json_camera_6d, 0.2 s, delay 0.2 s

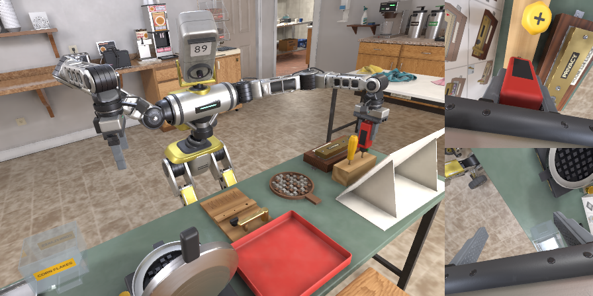R -275 17 725, 7 88 47, 26 44 -86, 110. L 581 -53 1058, 8 88 48, -53 -37 77, 42. Base. Camera 671, -8 -88 -47
{"right": {"position": [-0.275, 0.017, 0.725], "rotation": [0.961, -0.188, 0.200, 0.265, 0.439, -0.859], "gripper": 0.110}, "left": {"position": [0.581, -0.053, 1.058], "rotation": [-0.846, 0.314, -0.431, -0.527, -0.366, 0.767], "gripper": 0.042}, "base": [0.000, 0.000, 0.000]}

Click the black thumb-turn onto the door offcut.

{"right": {"position": [-0.276, 0.017, 0.725], "rotation": [0.961, -0.189, 0.200, 0.265, 0.438, -0.859], "gripper": 0.110}, "left": {"position": [0.581, -0.049, 1.061], "rotation": [-0.846, 0.314, -0.431, -0.527, -0.366, 0.767], "gripper": 0.062}, "base": [0.000, 0.000, -0.001]}
